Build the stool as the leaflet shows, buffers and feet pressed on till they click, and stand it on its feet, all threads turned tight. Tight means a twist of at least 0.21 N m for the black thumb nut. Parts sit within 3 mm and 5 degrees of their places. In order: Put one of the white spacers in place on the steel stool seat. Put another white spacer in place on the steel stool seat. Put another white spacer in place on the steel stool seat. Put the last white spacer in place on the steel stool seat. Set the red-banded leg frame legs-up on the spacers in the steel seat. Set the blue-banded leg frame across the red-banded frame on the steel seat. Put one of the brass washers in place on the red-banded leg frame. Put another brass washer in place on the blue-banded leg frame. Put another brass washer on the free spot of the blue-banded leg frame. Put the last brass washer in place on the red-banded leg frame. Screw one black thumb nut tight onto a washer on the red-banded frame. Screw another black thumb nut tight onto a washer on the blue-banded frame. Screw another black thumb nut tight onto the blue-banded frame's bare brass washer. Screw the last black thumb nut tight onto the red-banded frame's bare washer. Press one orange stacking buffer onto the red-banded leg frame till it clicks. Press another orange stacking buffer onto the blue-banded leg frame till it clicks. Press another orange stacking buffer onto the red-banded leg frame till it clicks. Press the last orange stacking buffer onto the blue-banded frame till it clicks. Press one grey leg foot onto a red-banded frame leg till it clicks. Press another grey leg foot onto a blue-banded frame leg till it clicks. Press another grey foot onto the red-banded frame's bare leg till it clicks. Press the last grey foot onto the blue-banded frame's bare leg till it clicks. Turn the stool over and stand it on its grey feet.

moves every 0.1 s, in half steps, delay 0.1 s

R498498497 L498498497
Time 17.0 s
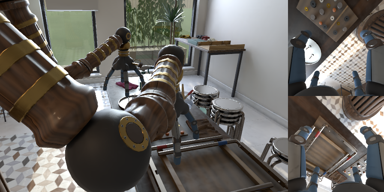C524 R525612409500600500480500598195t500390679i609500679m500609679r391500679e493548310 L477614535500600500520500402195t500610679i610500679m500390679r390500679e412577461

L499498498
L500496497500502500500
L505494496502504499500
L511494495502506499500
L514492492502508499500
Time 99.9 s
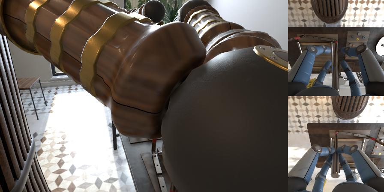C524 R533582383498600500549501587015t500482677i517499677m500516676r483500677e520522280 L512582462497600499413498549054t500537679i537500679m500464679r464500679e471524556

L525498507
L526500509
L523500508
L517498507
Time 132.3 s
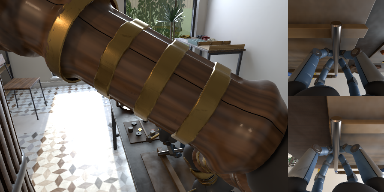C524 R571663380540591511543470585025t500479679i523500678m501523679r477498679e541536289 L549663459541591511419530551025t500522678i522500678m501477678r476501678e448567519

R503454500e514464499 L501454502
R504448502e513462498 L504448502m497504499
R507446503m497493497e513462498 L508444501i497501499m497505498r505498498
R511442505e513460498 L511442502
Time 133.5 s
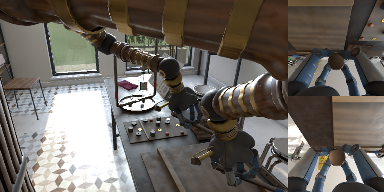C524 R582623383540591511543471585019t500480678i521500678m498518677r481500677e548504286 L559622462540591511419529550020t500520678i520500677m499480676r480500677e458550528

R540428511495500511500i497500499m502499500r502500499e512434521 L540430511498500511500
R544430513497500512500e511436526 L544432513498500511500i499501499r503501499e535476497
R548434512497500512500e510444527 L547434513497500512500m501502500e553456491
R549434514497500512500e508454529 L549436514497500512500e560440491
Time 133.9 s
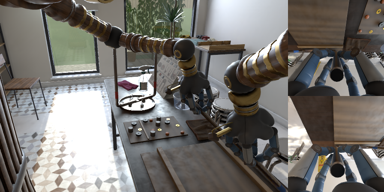C524 R591608385531595508545477586018t500481677i521500678m500518677r483500676e550489290 L569608465531595509416523550020t500519677i520501677m500480677r481500677e468541528

R552438514497500512500e508466531 L554438513498500511500i499500500r502500499e558448485
R555442515498500511500e509478533 L554444513495500511500i499499500m500503499r502499499e556458479
R559446517498500511500i498499499m500498499e510488537 L559446517497500510500e556456475
R562450517497500512500i499499499 L562448517498500511500t500499500e558456468
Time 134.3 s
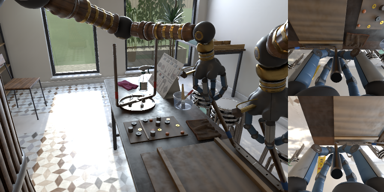C524 R602597389523597507547483587018t500481677i521500678m500518677r482500676e551483295 L580597468523597506415517550018t500519677i520500677m500481677r481500677e477532525

R564456518495500511500 L563454516498500511500e561458461
R568462520497500510500 L567462518497500510500r502500499e562460456
R571468520497500510500 L571470520497500510500
R571474520497500510500i499500500 L572474522497500510500i497500499
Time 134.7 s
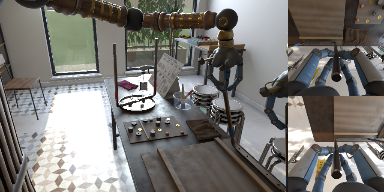C524 R618588393514599504548489587017t500481677i521500677m500518677r482500676e553483304 L595588472514599504414510549018t500519678i520500677m500482677r482500676e490523518

R571478520497500510500 L571478520497500510500r502501499
R567482518497500510500e511536598 L567482518499498508500m499502499
R560488518496502508500i497500498e505534607 L562486517500498507500
R550490515496502505500e501532608 L552490517499500506500
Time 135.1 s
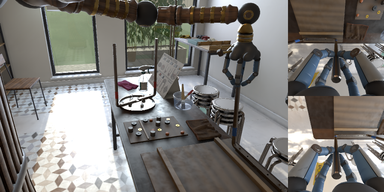C524 R634584397505600502549496587017t500481677i520500678m500518677r482500676e556489321 L611584477505600501413504549018t500519678i519500677m499482677r482500676e503515504

R537494510498500504500 L537492513501500504500i498501499
R518496504t500502499i499500500r502500499 L516496506r503500499
hold
L493496500
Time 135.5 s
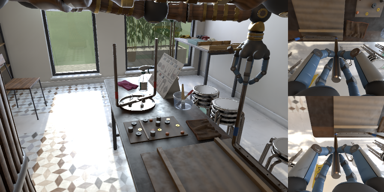C524 R641583400501600501549498587017t500481677i519500677m500518677r482500677e556494337 L619583479501600500413501549017t500520678i519500677m499482676r482500677e512510490

Rr503499499
hold
R497498500 Li497501499m501501499
Rt500502500
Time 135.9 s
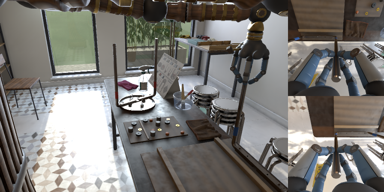C524 R641583399502600501549498587017t500481677i520500677m500518677r482500677e556493336 L618583479502600501413501549017t500520678i519500677m499482676r482500677e512510490

L494500499
Rr502500498
Rm499498499
R494500499
Ri498500499r503500499 Li497501498m500502499
R496498498t500506497i492500496m500491496r509500496 L494498499t500494498i490501495m500508496r509500495
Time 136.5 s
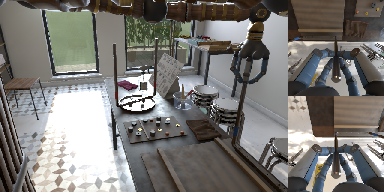C524 R641583399502600501549498587017t500481678i520500677m500518677r482500676e556493336 L618583479502600501413501549017t500519678i519501678m499482676r482500677e512510490

R497496500t500511494i485500491m500484491r516500491 L494496499t500489494i483501490m500515491r516500490
Rt500512493i483500490m500483490r517500490 Lt500489494i482501489m500516490r518501489
R494498499 L496498501i482501489
Rm500484490 Lm501515491
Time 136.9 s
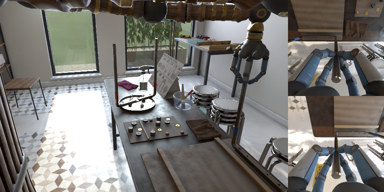C524 R641583399502600501549498587014t500482677i519500676m500516676r484500675e556494336 L618583479502600501413501549014t500518677i517501677m499484675r483500676e512510491

hold
hold
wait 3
R494496499 L494496499
hold
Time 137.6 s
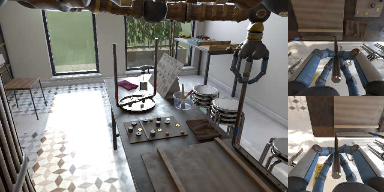C524 R641583399502600501549498587014t500483677i519500676m500516676r485500675e556494336 L618583479502600501413501549014t500518677i517501677m499484675r484500676e512510490

hold
R496472498 L496472498
R497448500 L496448498
R497434500500500500500 L497434500
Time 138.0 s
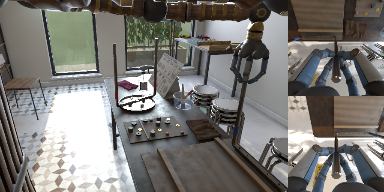C524 R641580399502600501549498587014t500483677i519500676m500516676r485500675e556491335 L619579479502600501413501549014t500518677i517501677m499484675r484500676e512508491

R496432498 L496434498498502501500
R497430500e497478537 L497430500e517454468
R499432498500500503500e494478539 L497432500
R500430500e494484539 L498432501
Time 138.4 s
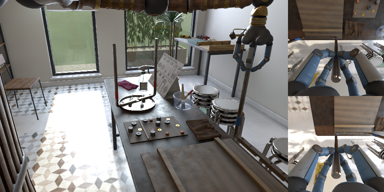C524 R641567399502600501549499587014t500482677i519500676m500516676r485500675e556485335 L619567479501600500413501549014t500518677i517501677m499484675r484500676e513502491

R498432501e494482539 L497434500
R497432500 L497432500500500503500
R497430500 L497430500i481501489
R496432498498500501500 L496430498
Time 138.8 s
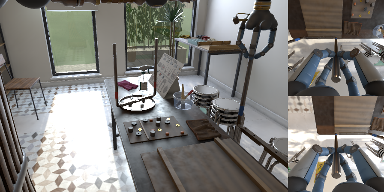C524 R642553400501600501549499587014t500482677i519500676m500516676r485500675e555478338 L620553479501600500413500549014t500518677i517501677m499484675r484500676e514493488

R494434499 L492432499
R484436504500498500500t500510494m501484490 L478436504500498500500
R470442509500496500500 L459442508500494500500
R454460515500494500500e497476500 L439464512500494500500e473496559
